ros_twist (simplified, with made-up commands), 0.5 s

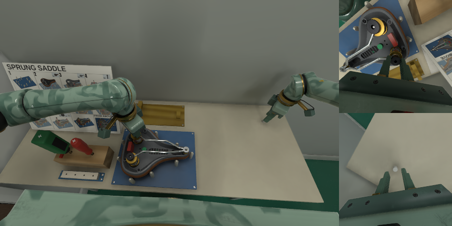R 517 -430 38, 0 2 -100, -82 58 1, 33. L 361 148 124, 1 -1 -100, 67 74 -1, 25. Base. Camera 123 4 615, 56 4 -83, 6 -100 0

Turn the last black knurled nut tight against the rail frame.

right_twist: {linear: {x: 0.000, y: 0.000, z: 0.000}, angular: {x: 0.00, y: 0.00, z: 0.00}}
right_gripper: {position: 0.033}
left_twist: {linear: {x: -0.001, y: 0.000, z: 0.000}, angular: {x: 0.02, y: -0.02, z: -2.09}}
left_gripper: {position: 0.015}
cmd_vel: {linear: {x: 0.000, y: 0.000}, angular: {z: 0.000}}
